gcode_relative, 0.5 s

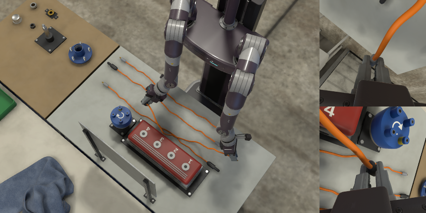R 456 -108 178, 46 -35 -82, 44 -71 55, 15. L 405 404 161, 8 47 -88, -87 -41 -29, 11. Base. Camera 989 453 1852, -31 -27 -91, -64 77 -1

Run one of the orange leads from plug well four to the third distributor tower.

T1 G91 G1 X43.7 Y68.0 Z13.1 A23.9 B-9.3 C-11.2 S0.0
T2 G91 G1 X-5.2 Y-58.4 Z28.6 A-7.8 B-7.2 C7.9 S0.0
